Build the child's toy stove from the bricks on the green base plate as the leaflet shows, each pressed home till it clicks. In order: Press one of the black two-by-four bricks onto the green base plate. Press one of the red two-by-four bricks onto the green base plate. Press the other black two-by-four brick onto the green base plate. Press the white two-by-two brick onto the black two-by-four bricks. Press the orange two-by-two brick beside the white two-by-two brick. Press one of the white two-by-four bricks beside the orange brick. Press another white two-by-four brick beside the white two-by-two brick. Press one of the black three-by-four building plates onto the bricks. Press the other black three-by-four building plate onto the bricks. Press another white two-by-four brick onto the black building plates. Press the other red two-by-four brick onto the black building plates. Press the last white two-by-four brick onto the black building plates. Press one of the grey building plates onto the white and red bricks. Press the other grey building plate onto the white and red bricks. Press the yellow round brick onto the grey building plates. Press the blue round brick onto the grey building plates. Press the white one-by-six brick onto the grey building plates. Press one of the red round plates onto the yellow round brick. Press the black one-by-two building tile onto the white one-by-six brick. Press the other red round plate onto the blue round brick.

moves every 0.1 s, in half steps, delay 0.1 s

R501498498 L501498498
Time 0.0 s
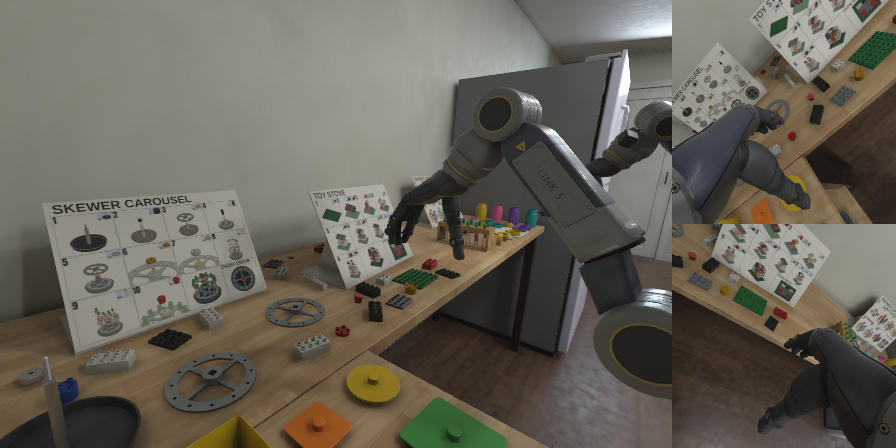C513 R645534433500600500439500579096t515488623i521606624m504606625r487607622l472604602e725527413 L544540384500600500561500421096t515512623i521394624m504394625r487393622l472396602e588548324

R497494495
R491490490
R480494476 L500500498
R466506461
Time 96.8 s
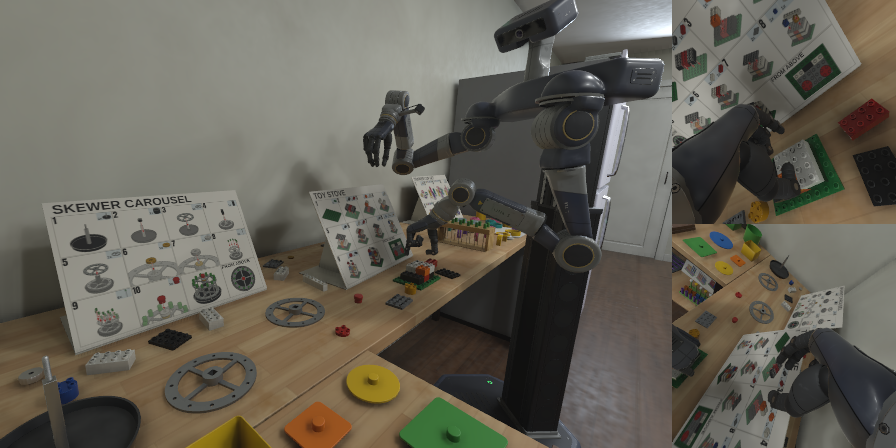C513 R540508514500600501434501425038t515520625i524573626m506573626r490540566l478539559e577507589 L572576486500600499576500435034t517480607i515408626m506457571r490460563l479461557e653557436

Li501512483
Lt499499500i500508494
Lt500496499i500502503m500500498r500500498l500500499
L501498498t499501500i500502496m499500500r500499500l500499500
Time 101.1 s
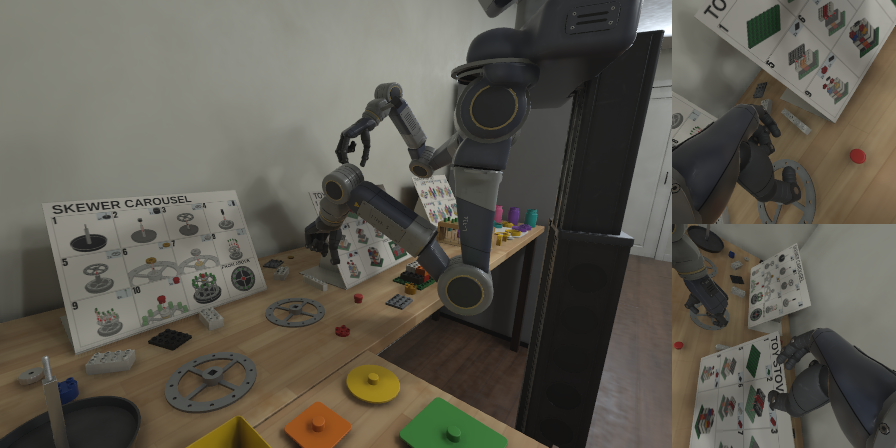C513 R518508496501600501405501468038t515520625i524573626m506573626r490540566l478539559e588507544 L499568439500600500536500407029t516483607i516423608m506457574r490459566l479461560e563559385

hold
hold
hold
hold
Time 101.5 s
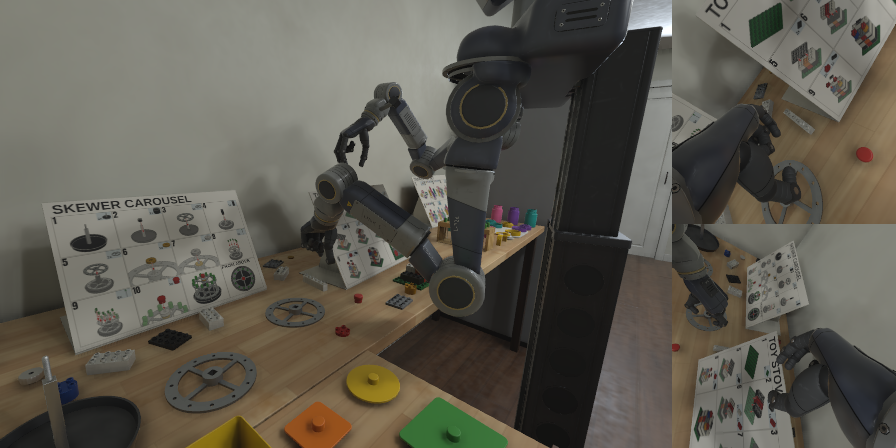C513 R518508497500600500405500469038t515520625i524573626m506573626r490540566l478539559e587507542 L498568440500600500535500406029t516483607i516423608m506457574r490459566l479461560e560559384

hold
hold
hold
hold
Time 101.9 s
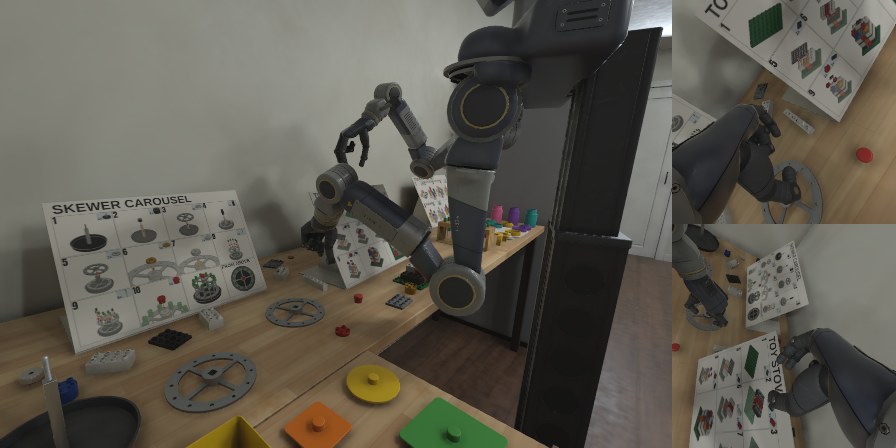C513 R518508497500600500405501469038t515520625i524573626m506573626r490540566l478539559e587507542 L498568440500600500535500406029t516483607i516423608m506457574r490459566l479461560e560559384

L502500500
R501510498e500510500 L502510500e498510500
R501526498e500528500 L501526498e498528500
R502540500e500542500 L501540498e498540500
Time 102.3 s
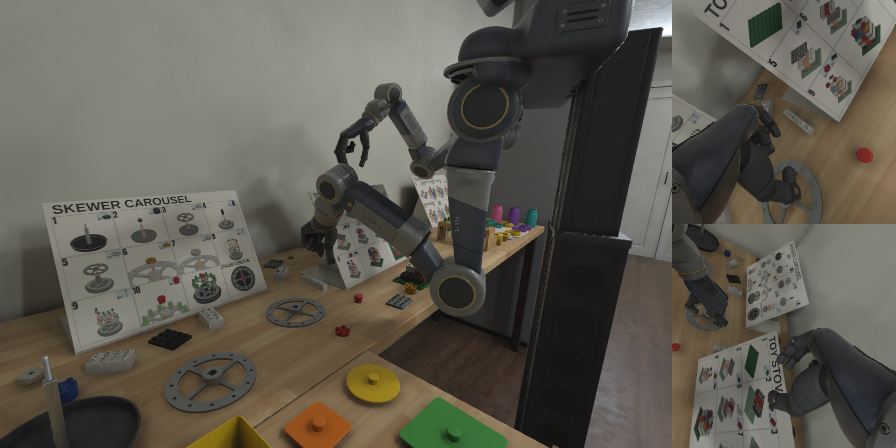C513 R518509497500600500405500469038t515520625i524573626m506573626r490540566l478539559e587508542 L498569440500600500535500406029t516483607i516423608m506457574r490459566l479461560e560559384

R502544500e500546498 L500544498e500542500
R501542498e500542498 L502542500e500540500
R501532498e496534501 L502532500e494538501
R501514498 L501516498e495524503
